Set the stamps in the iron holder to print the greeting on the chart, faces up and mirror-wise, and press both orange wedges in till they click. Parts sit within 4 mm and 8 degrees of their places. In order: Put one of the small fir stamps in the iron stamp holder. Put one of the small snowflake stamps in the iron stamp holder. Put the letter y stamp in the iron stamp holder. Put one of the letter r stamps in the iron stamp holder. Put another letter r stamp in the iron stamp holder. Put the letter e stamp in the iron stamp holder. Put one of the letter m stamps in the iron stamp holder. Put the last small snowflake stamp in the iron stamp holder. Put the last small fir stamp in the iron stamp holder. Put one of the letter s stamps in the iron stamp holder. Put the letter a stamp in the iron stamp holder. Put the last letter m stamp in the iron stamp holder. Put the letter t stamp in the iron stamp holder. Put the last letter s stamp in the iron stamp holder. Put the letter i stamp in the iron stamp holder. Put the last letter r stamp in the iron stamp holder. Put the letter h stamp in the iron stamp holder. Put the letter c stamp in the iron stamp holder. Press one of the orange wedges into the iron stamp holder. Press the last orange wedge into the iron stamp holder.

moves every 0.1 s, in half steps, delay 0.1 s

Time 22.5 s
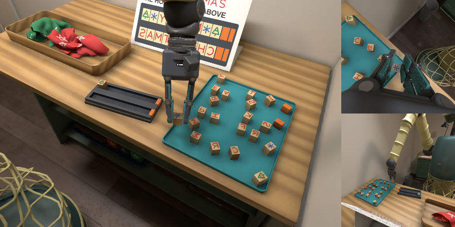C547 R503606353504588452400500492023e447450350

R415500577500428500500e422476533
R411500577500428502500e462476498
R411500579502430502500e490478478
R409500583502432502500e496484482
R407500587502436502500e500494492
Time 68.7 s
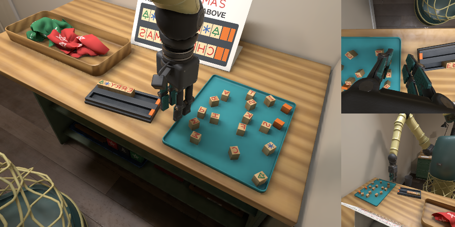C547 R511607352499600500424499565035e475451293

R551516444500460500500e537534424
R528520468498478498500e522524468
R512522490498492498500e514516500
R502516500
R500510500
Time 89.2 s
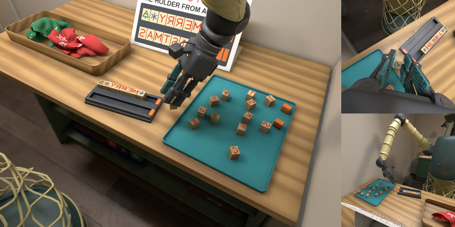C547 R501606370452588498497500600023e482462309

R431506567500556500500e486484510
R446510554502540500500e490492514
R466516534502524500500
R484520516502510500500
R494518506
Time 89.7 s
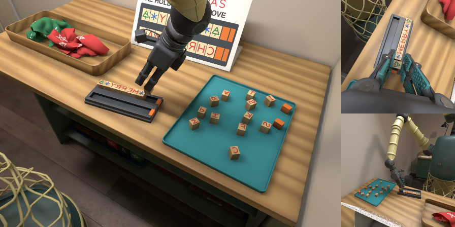C547 R486608384456588517536500593023e480460312

R500512500
R500504500
hold
hold
hold
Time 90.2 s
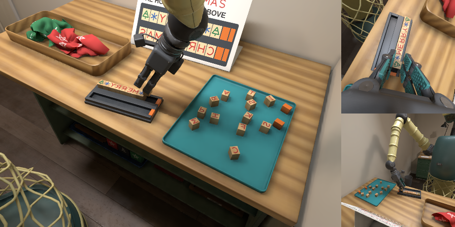C547 R486611384455588518536500593023e481461312

R500510500
R500518500
R500524500
R498522500
R496518502
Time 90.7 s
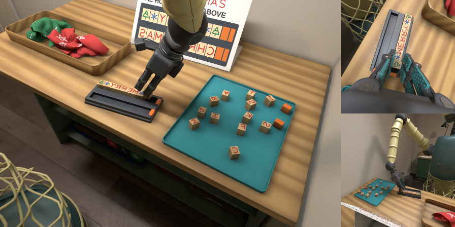C547 R486615384455588517536500593023e483465314

R496516502
R496514502
R496514502
R498506502
R498502502
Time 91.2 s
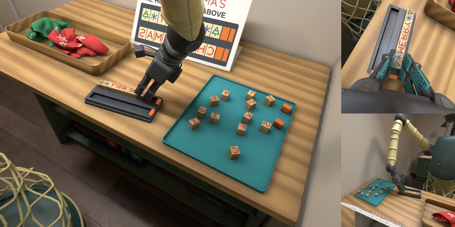C547 R486619384455588517536500593023e484467316

hold
hold
R498500500500500502512
R498496500
R500484502
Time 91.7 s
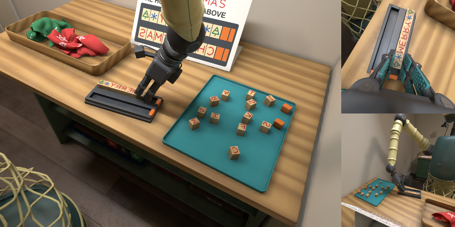C547 R485619384455588517536501593035e484467316

R504470500
R520462498500504496500
R542462496498510492500
R576468493494518488500
R602478489492524486500
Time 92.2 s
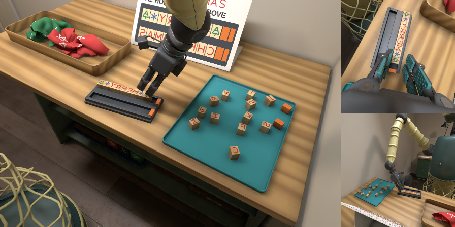C547 R492610384460590518541500591035e479460314

R618488489490530482500
R624496489486534480500
R626498487484536478500
R626500487482538478500e483512564
R626500487480538480500e485522572
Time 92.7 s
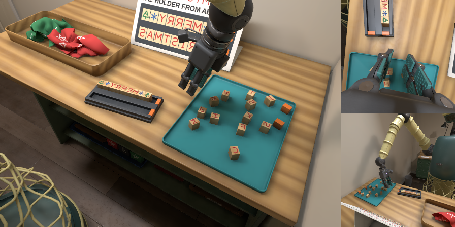C547 R526608380481597516567500574035e476460325

R626502487480536480500e489534578
R622504487480532482500e499544572
R614504487482526486500e509552560
R594508489488520490500e516552544
R568514493492514494500
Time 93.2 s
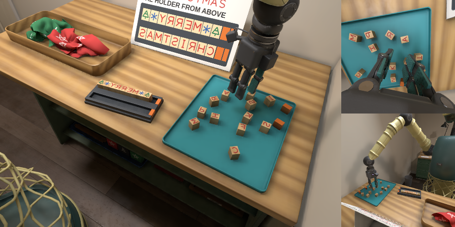C547 R559608376497600503586501552035e477472341

R538518496
R516520500498502496500
R504516500
R500510500
hold
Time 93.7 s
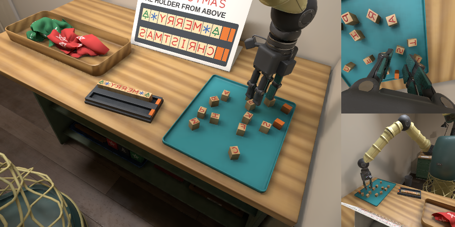C547 R566613376500600500588500547035e480478343

hold
hold
R500510502500498500497
R502522502500496500500
R502532502
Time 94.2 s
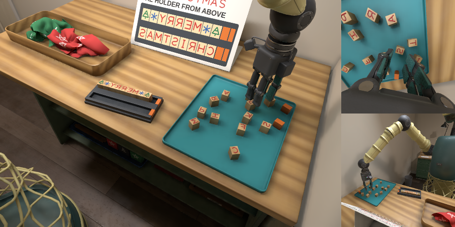C547 R566614376500600500587500548032e480480343

R500534500
R498530500
R500520500
R500512500
R498508500500500500486
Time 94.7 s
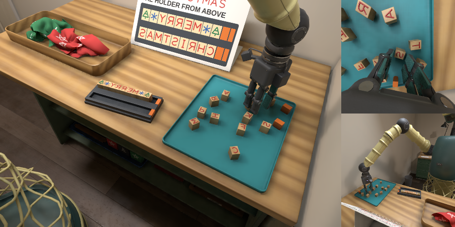C547 R567622376500600500587500549032e483484344

R498504500
R500502500
R500502500
hold
R500502500500500500494
hold
R500498500
R498486500
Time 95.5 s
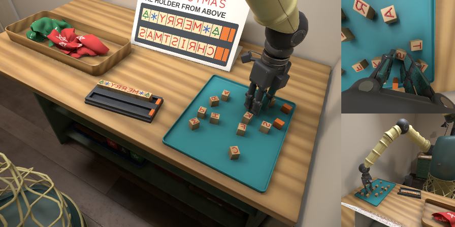C547 R567623376500600500587500549023e483485344

R498470500
R492452500500498500500
R478446502500496500500
R448452506500492500500
R414466507500488502500
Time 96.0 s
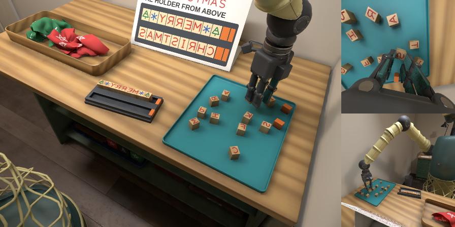C547 R563613376500600500586499551023e477474343

R390476511498486502500
R378486511498482502500
R374494511500478500500
R374498511500476502500e448448496
R374498511500476502500e450454498
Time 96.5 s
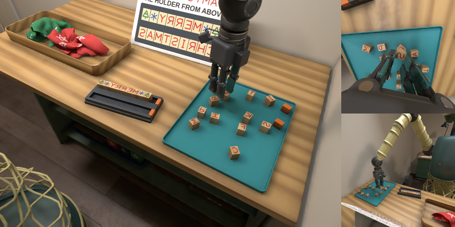C547 R532608379501600500576499565023e460457345

R374498511500476502500e448456502
R374498511500474502500e448460504
R374500511500474502500e448466506
R374500511500476502500e448468506
R374500513500476502500e446472508
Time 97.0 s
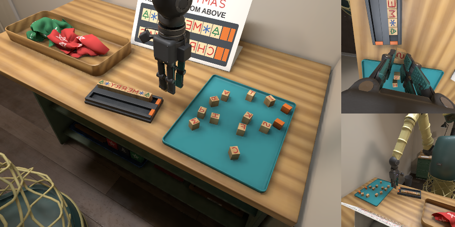C547 R497608381501600500559499581023e445446346

R374500513500476502500e444474509
R376500511500478502500e444476511
R378500511500482502500e444478513
R386502511500484502500e446484514
R406506509500488502500e462492512
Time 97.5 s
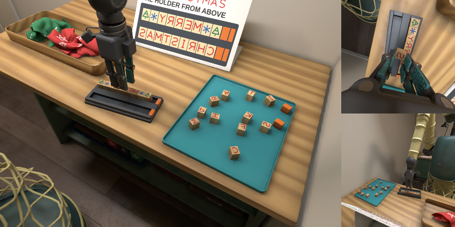C547 R463608384501600500541500591023e427440351

R430512505500492502500e488498506
R460516504e510506504
R484520502e518512506
R496516502e518512504
R498510502e514508500
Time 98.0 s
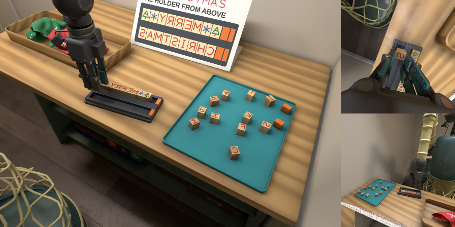C547 R449612385500600500536500593023e427441353

hold
hold
hold
R500510500
R500520498
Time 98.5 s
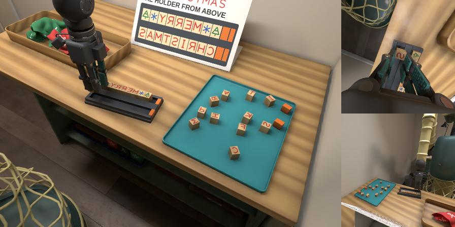C547 R449613386500600500536500593023e429442353

R500524498
R500522500
R500520500e516514512
R498516500e516512508
R496512502e510510506
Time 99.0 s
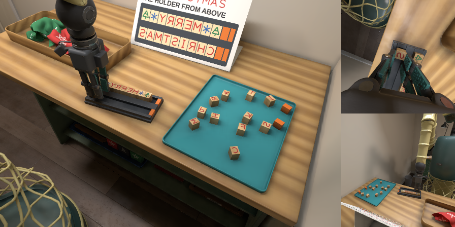C547 R449620385500600500536500593023e432447357

R494508502e504506504
R496504502e504504502
R496504502e506504500
Re508502498
hold
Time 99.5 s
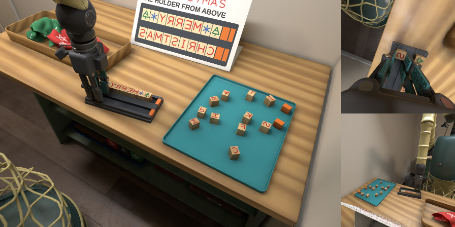C547 R449621386500600500536500593023e433448358

hold
hold
R496498500500500500512
R496496500
R498484500
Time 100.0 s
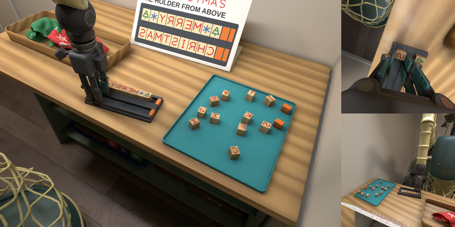C547 R448621386501600500536500593035e433447358

R504468500502500502500
R520452502502500504500
R542442502502502508500
R578450505504504512500
R608466505506504514500
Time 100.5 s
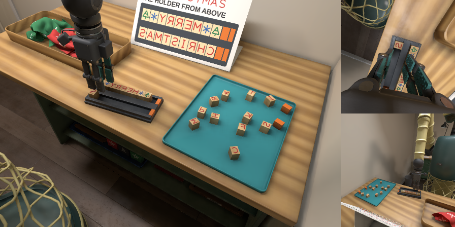C547 R458608386495600502537500593035e441441341

R622482507506504516500e621532403
R624490509508504518500e625548405
R624496507508504520500e617560413
R624500507508506520500e607568421
R626502507510506518500e597574429
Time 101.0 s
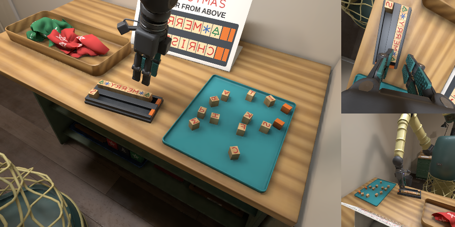C547 R492606388477597510541501591035e474455316

R626500507510506518500e587576439
R624500509510506518500e576580451
R624502509510506516500e566584463
R620502507508504514500e556582477
R614502509508504512500
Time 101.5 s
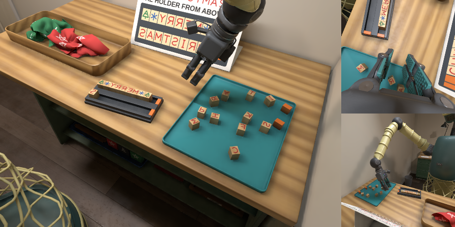C547 R527606390462590519545501589035e494477304

R594506509506504508500
R568512507504502506500
R538516506
R516520504
R504514502
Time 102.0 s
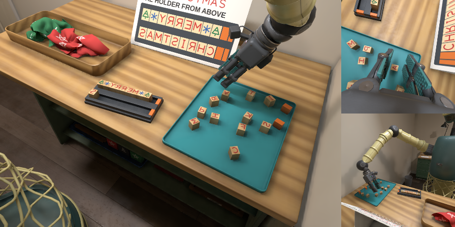C547 R544609391457587522547500588035e501491306

R498508502
R498504500
R498502500
hold
hold
R498510500500500500496
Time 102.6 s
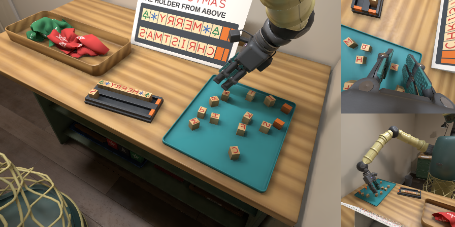C547 R544611391457588522547500588035e501491306

R500522498
R500530500
R500530500
R498528500
R498522500
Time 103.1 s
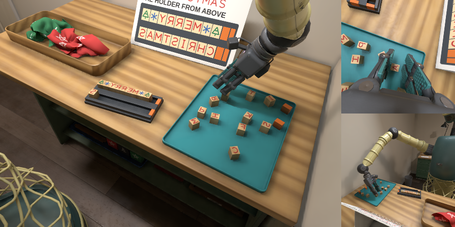C547 R544617391457588522547500588031e502496307

R500512502
R500504502500500500487
R500502500
R500502500
hold
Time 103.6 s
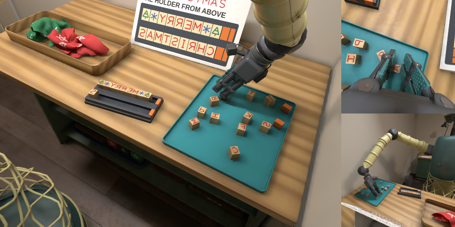C547 R544620391457588522547500588023e503497308

hold
R498502500500500500494
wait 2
R498486500
R498468500e496482488
R490452500500490498500e492474488
R478448498500478500500e486468496
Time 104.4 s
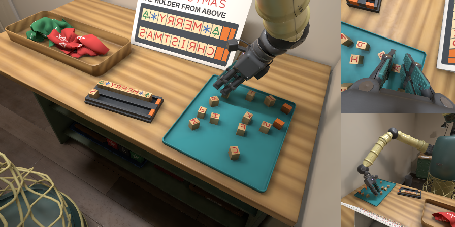C547 R543614391457588521544500590023e502493306

R452456498500462500500e486470506
R432468495500446500500
R422480493498434502500
R422486493498428502500
R426494495498426502500
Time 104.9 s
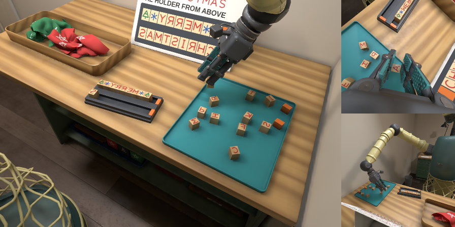C547 R526606389452588498494500600023e497486310

R428496495498426500500e484484534
R434498493500428500500
R436498493500428502500
R438498495498426502500
R440500497498426500500
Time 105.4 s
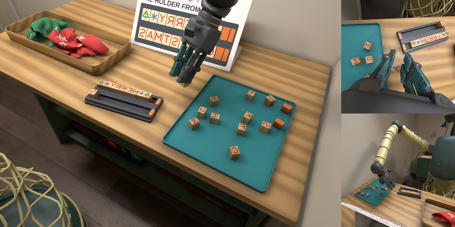C547 R508606387465588467431500572023e492480319

R442500495500428500500e476476530
R442498495500428500500e476474524
R444498495500428500500e472472526
R442500497500428500500e470470526
R442498497500428500500e468468522
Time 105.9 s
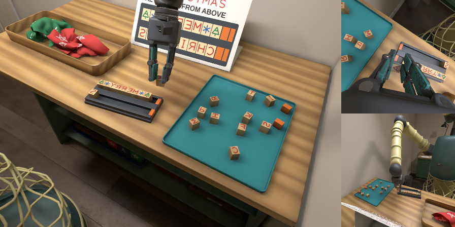C547 R492606386495588452401500511023e484472327

R440498497500428500500e466468520
R438498495500430500500e466468518
R436500497500430500500e466468518
R434498497500428500500e466468516
R430500497500428502500
